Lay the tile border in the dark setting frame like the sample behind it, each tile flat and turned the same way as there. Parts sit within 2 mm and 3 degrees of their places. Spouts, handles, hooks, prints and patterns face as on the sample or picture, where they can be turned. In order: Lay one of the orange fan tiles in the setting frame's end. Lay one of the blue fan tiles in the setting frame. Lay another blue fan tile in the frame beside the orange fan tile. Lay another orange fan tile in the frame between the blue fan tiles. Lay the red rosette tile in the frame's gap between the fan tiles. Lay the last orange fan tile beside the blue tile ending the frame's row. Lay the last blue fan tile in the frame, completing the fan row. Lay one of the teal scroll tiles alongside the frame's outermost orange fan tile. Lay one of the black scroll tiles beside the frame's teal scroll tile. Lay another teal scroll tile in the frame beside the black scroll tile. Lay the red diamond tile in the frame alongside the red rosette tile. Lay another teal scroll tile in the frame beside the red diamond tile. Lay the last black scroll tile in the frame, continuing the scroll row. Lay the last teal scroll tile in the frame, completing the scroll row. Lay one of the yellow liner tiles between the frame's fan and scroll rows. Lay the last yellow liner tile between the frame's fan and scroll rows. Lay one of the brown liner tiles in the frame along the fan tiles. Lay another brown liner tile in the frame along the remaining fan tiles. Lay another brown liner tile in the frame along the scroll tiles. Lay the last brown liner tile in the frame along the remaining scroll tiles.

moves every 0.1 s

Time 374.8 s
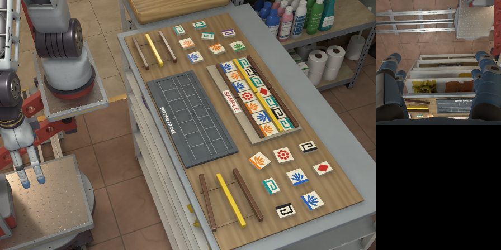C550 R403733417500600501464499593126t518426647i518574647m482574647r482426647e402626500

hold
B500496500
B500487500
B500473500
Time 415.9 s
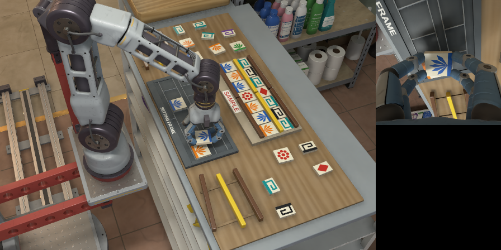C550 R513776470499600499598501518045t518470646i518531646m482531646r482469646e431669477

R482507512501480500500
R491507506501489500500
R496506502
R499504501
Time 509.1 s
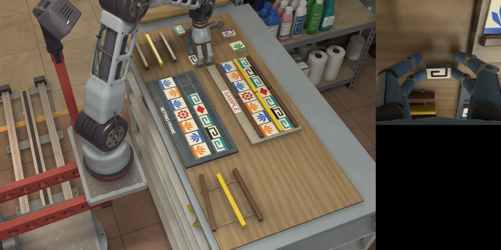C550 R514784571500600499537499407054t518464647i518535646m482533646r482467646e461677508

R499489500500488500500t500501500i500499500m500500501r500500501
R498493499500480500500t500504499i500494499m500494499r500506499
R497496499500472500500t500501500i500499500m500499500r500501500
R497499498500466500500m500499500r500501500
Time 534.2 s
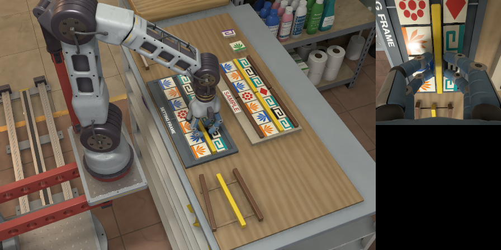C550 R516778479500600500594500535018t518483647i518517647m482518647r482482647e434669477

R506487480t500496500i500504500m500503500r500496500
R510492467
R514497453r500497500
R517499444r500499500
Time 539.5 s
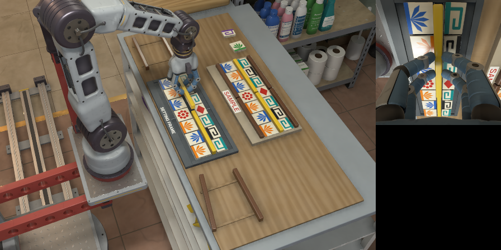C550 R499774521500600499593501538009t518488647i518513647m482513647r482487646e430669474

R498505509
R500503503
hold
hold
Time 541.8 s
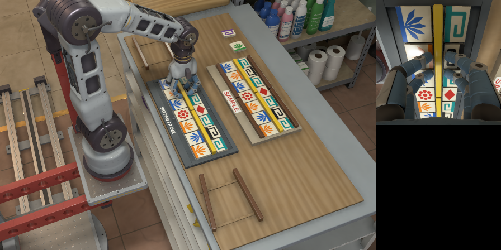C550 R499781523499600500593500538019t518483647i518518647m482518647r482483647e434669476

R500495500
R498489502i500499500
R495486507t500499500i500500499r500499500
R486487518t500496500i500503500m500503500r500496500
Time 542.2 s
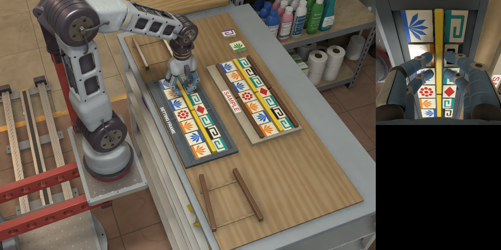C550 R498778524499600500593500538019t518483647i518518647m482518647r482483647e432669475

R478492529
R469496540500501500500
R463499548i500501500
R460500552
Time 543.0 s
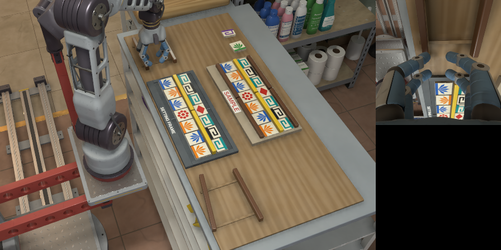C550 R471775561500600499593500536026t518479647i518521647m482521647r482479647e438669484

R464503546
R472505536501501501500
R481506525
R491504513
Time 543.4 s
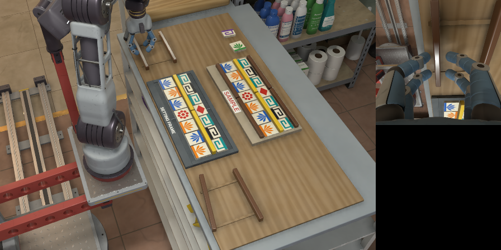C550 R459777576500600499594500535026t518479647i518521647m482521647r482479647e439670495

R497503506
hold
hold
hold
R500504499
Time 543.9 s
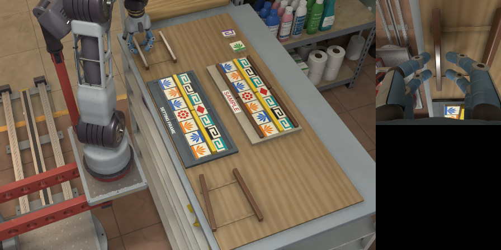C550 R458778577500600499594500535026t518479647i518521647m482521647r482479647e440671496

R500508499
R500511499
R500511499t500503500i500498500m500498500r500502500
R500508500t500506500i500495500m500495500r500505500
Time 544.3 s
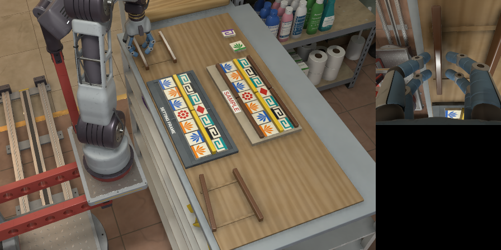C550 R458781577500600500594500535025t518479647i518521647m482521647r482479647e440671498

R500504500t500506500
R500502500t500506500i500495500m500495500r500505500
Rt500506500i500494500m500494500r500505500
Rt500506500m500494500r500505500
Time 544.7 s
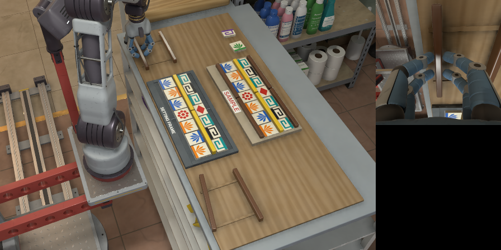C550 R458783577500600499594501535012t518487647i518515647m482515647r482485647e440671499

Rt500501499i500497500m500494500r500505500
Ri500500499m500500499r500503500
Rt500506497i500492497m500494497r500506497
R500499500t500511496i500488495m500489495r500511495
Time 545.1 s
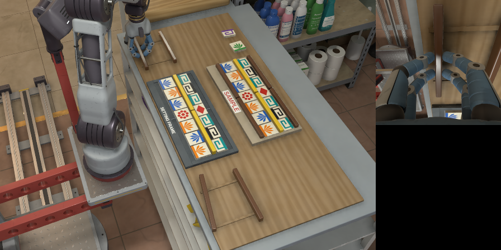C550 R458783577500600500594500535011t518487647i518515647m482514647r482487647e440671499

R500496500t500513496i500484494m500485494r500514494
R500491500t500511496m500485494
R501482497
R503475493
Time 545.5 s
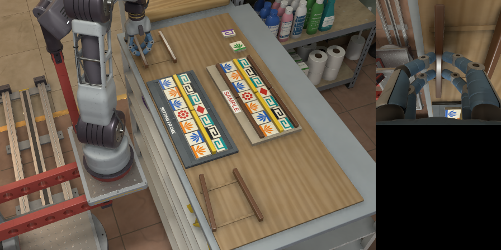C550 R458779576500600499594501535008t519489647i518514647m482513647r482488646e440671496

R508477481
R513486468
R518493454
R522498446500499500500
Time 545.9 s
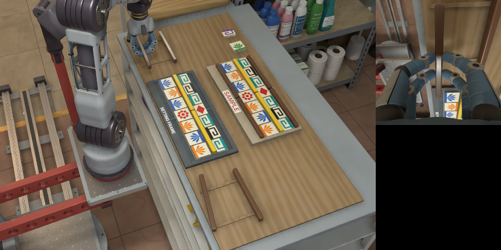C550 R463773565499600500594501535008t519489647i518514647m482513647r482488646e437669484

R524499442
R524500441
R524500441
R525500441499499499500
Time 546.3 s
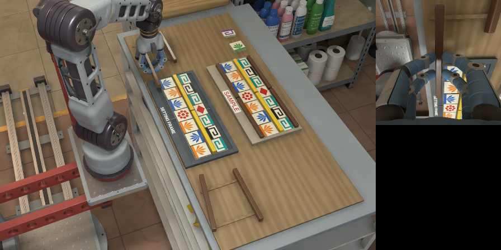C550 R472773541499600501593501536008t519489647i518514647m482513647r482488646e429669467

R525500441
R524500440
R524500440
R525499440498499500500
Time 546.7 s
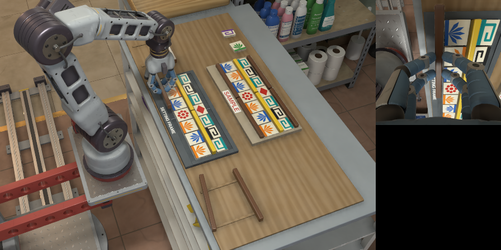C550 R481773517499600501593501537008t519489647i518514647m482513647r482488646e416672461

R525499440
R525500440
R525500440
R525501442
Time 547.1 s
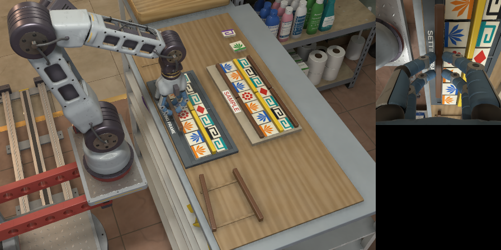C550 R491773493498600500593501538008t519489647i518514647m482513647r482488646e408672470

R522502448499499499500
R518504457
R512505471
R508506484
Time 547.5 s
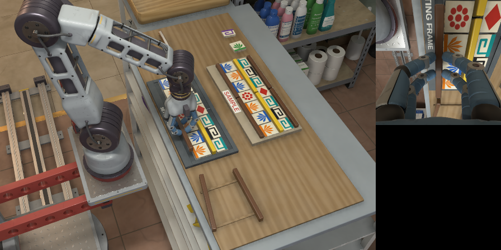C550 R498774476499600501592501538008t519489647i518514647m482513647r482488646e413671478

R504505493
hold
R500501500499500500500
hold
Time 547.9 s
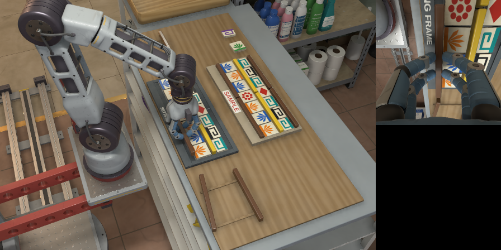C550 R499776474499600500592501539008t519489647i518514647m482513647r482488646e415671478

hold
hold
R500504499501500500500
R500508499502500501500
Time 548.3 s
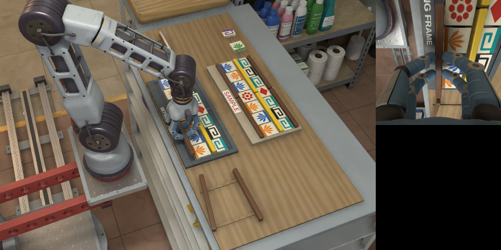C550 R499777474499600500592501539008t519489647i518514647m482513647r482488646e415671478

R500512499
R500511499501500501500
R501509499
R501506500t500507497i500488495m500489496r500510496
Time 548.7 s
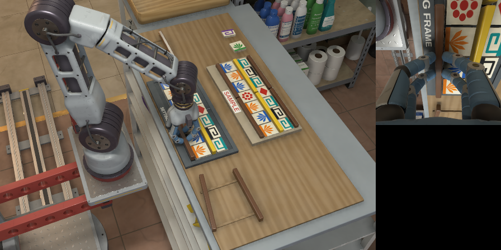C550 R499781474498600502592502539008t519489647i518514647m482513647r482488646e419670478

R500503500t500502499i500496499m500496499r500503499
Rt500499500i500501500m500501500r500499500
hold
Ri500501500m500501500
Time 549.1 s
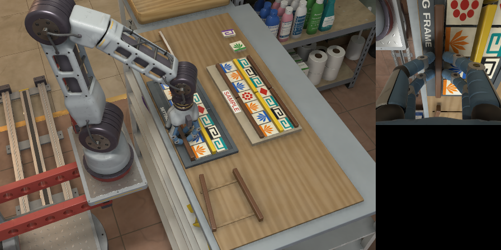C550 R499781474498600501592502539012t519487647i518515647m482514647r482486647e419670478

Rt500499500i500501500m500502500r500500499
Rt500497500i500503500m500504500r500497500
Rt500495499i500506499m500506500r500495499
Rt500497499m500506500r500496500
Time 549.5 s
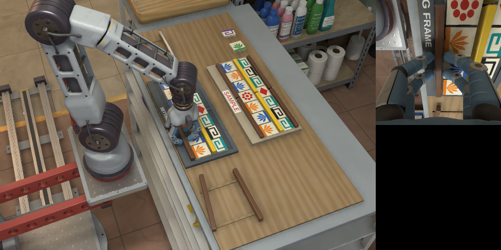C550 R499781474498600502592502539018t519484647i518519647m482517646r482483646e419670478

Rt500498500i500503500m500505500r500499500
Ri500499500m500504500
hold
Ri500498500m500502501
Rm500501501
Rm500500501
R500500500
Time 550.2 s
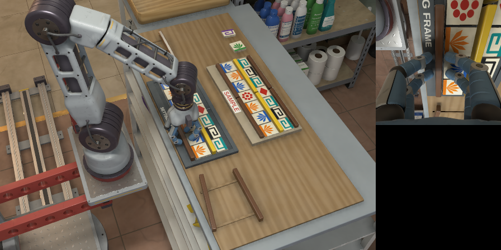C550 R499781474498600502592502539020t519483647i518519647m482521647r482483646e419670478

R500498500m500499501
R500495500
R501490497t500499500m500498500
R503486493t500498499i500501500m500499499r500498500
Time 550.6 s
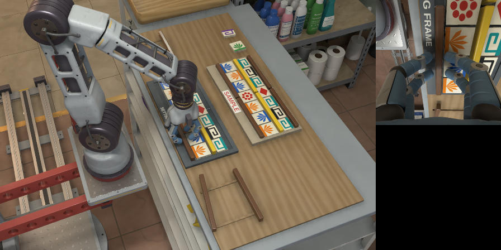C550 R499779473498600502592502539020t519483647i518519647m482520647r482483646e418670478

R506487481500502500500t500496499i500503500m500501499r500496500
R510492469500503500500t500497500
R514497456500505500500i500502500
R517499449499506500500
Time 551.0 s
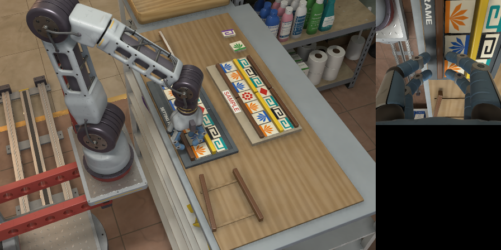C550 R502775462498600502594501535026t519479647i518521647m482521646r482479646e422670480

R518500444499506500500
R519500443499506499500
R519501442498506499500
R519501443498506499500
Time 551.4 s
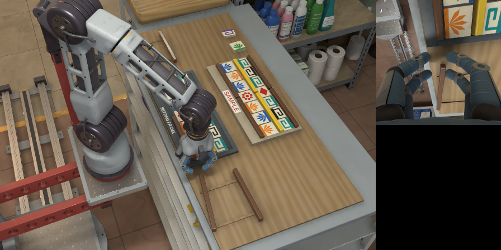C550 R510775439499600502596501527026t519479647i518521647m482521646r482479646e436669476

R518502446498506500500
R516503450499505500500
R512505462499504500500
R508506474499503499500
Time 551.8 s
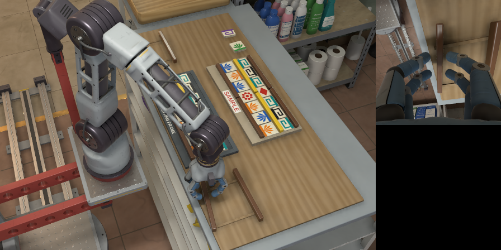C550 R516777419499600502598501520026t519479647i518521647m482521646r482479646e449670467

R505505487
R502503495
hold
hold
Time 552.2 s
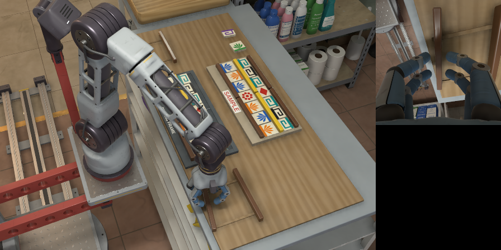C550 R517778416500600501598500518026t519479647i518521647m482521646r482479646e451671465

R500505500501500500500
R501509499503500500500
R500512499
R500510500t500502500i500498500m500499500r500501500
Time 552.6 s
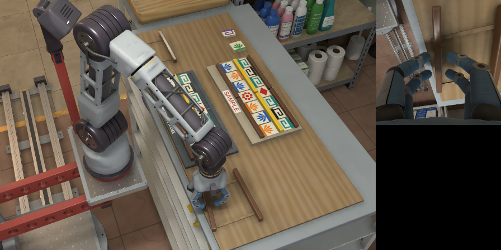C550 R517781415500600503598500518026t519479647i518521647m482521646r482479646e453671463

R500508501t500506500i500495500m500495500r500504500
R500505500
Rt500506500i500495500m500495500r500504500
Rt500506500i500495500m500495500r500505500
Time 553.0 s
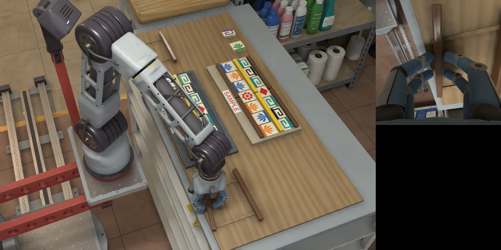C550 R517783416500600503598500518015t519485647i518517647m482517647r482482646e454671463

Rt500505500i500495500m500495500
Ri500495500m500495500r500505500
Rt500500499i500500499m500500499r500505500
Rt500502499i500498499m500498499r500501500
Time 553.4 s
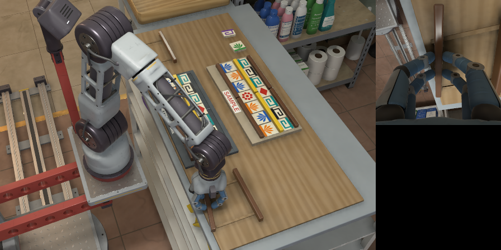C550 R517783416500600503598500518011t519487647i518515647m482514647r482486647e453671463

Rt500506498i500492497m500494498r500505498
R500496500t500510497i500487496m500487496r500509496
R500491501t500511495i500484494m500485494r500513494
R499481503
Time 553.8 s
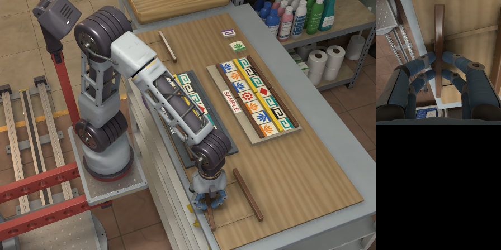C550 R517781416500600503598500518009t519489647i518514647m482513647r482487646e453671463

R497475508
R492477522501499500500t500510496
R488485537501497500500
R483493551500496500500
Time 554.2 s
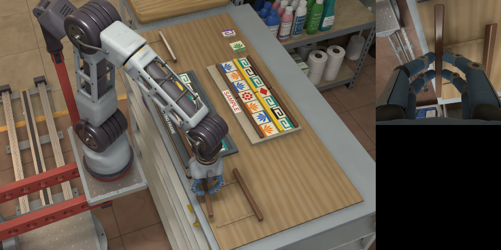C550 R514773424500600504598499520009t519489647i518514647m482513646r482487646e445669470

R479497560499496500500
R476499566500496500500
R476500567500496500500
R476500567500496500500
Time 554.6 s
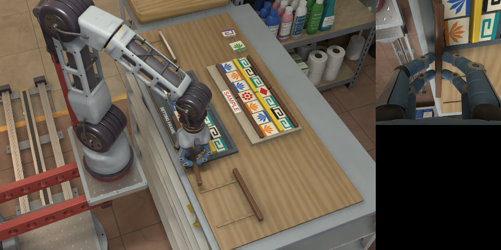C550 R505773449500600502597500526009t519489647i518514647m482512646r482487646e427669480

R477499567500496500500
R476499567500496500500
R476500567500496500500
R477500565501497500500
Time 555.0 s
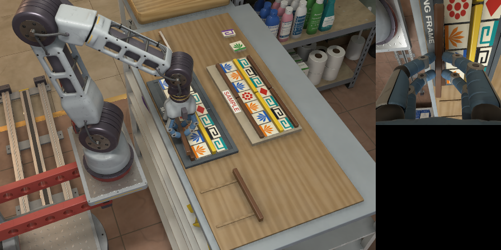C550 R496773476500600500595500531009t519489647i518514647m482512646r482487646e410672477

R479500563501497501500
R479499562501496501500
R479500561501496500500
R480501557501497500500
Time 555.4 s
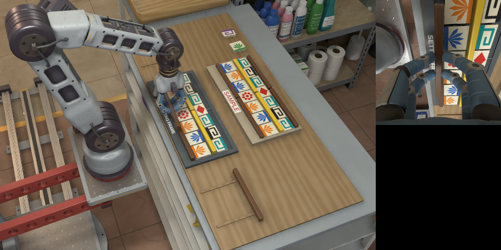C550 R487773501500600499593500536009t519489647i518514647m482512646r482487646e409673465

R483503550501497501500
R489505536
R494506521501499500500
R498506510
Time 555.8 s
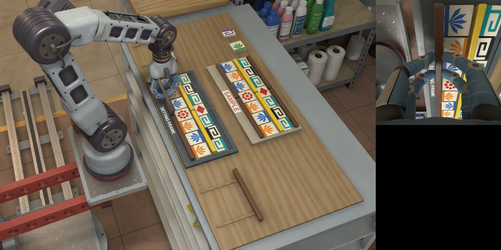C550 R483775516500600499592500538009t519489647i518514647m482512646r482487646e417671462

R499504504
hold
hold
R501501500
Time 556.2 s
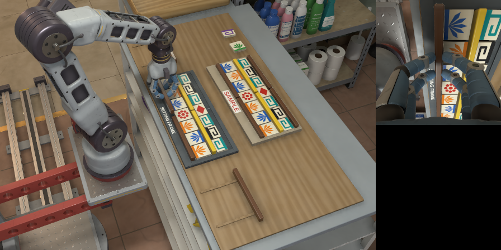C550 R482776517500600500592500538009t519489647i518514647m482512646r482487646e418671462

R501504499
R500508499
R500511499501500500500
R500511500
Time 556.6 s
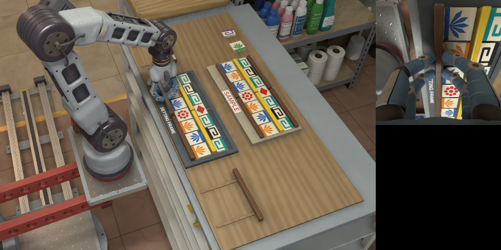C550 R482779516500600500592500538009t519489647i518514647m482512646r482487646e419671463

R500509500
R500506500t500508497i500488495m500490496r500509496
Rt500503499i500496499m500497499r500503499
Rt500499500i500501500m500501500r500499500
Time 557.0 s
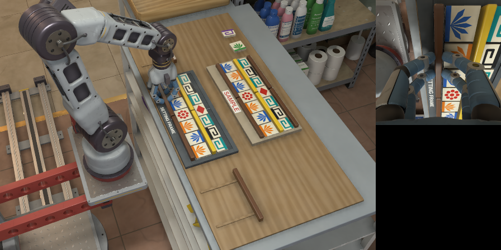C550 R482781516500600501592500538010t519488647i518514647m482513647r482487646e420671464

hold
Rt500499500i500501500m500501500
Ri500501500m500501500r500499500
Rt500497500i500503500m500503500r500497500
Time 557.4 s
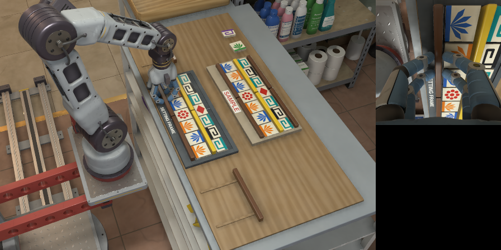C550 R482781516500600501592500538013t519486647i518515647m482514647r482485646e420671464

Ri500505500m500504500
Rm500503500
Ri500502500m500501500r500500499
Rr500501500
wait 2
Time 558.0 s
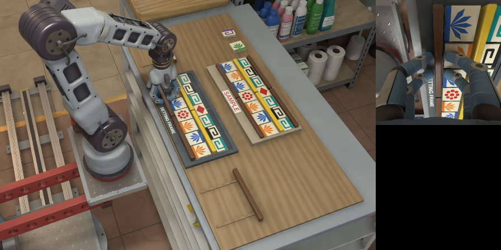C550 R482781516500600501592500538019t519484647i518519647m482517647r482484646e420671464

R500498500
R500495500
R502489497t500499500i500499500r500499500
R505486493t500499499
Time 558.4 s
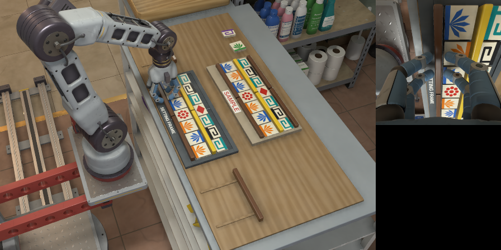C550 R483778516500600501592500538019t519483647i518519647m482517647r482484647e419671464

R513487481t500496499i500502500m500504500r500495500
R522492469
R531496456t500497500
R537499447
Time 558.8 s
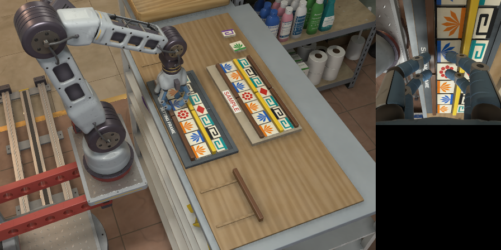C550 R492775502500600501592500538025t519480646i518521647m482521647r482479647e414671467

R539500442499501500500
R540501441
R541501442
R541501441
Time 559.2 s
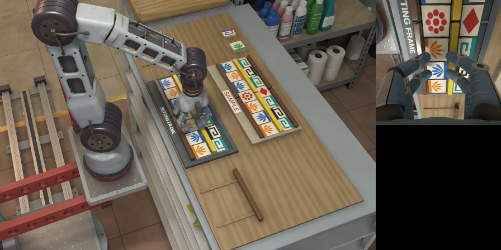C550 R508775479499600502593500537025t519479647i518521647m482521647r482479647e423670476

R541500441
R540501441498501500500
R541501441
R541501441
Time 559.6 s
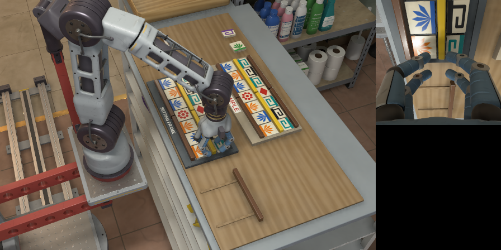C550 R524775455499600501593501537025t519479647i518521647m482521647r482479647e441669476

R541501442
R540501442499501499500
R539502444
R536504449
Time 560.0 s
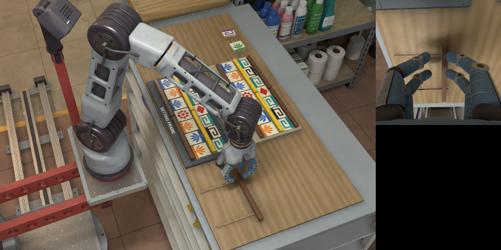C550 R540776432499600501593500536025t519479647i518521647m482521647r482479647e460672467

R528506461
R519506473
R510504486
hold
